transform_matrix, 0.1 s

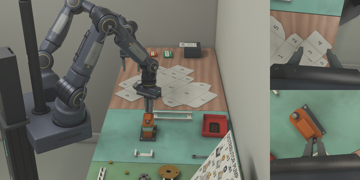R 413 -265 964, -6 -6 -100, -40 92 -3, 11. L 491 42 1043, 0 0 -100, -82 57 0, 65. Base. Camera -436 -1711 1911, 42 79 -45, 87 -49 -3
right matrix: -0.915 -0.400 -0.059 0.413 -0.397 0.916 -0.062 -0.265 0.079 -0.033 -0.996 0.964; gripper: 0.011
left matrix: -0.571 -0.821 0.000 0.491 -0.821 0.571 0.001 0.042 -0.001 0.001 -1.000 1.043; gripper: 0.065
base: 0.000 0.000 0.000

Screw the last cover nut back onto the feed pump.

right matrix: -0.919 -0.391 -0.052 0.414 -0.387 0.919 -0.068 -0.265 0.074 -0.042 -0.996 0.966; gripper: 0.026
left matrix: -0.571 -0.821 0.000 0.490 -0.821 0.571 0.001 0.042 -0.001 0.000 -1.000 1.043
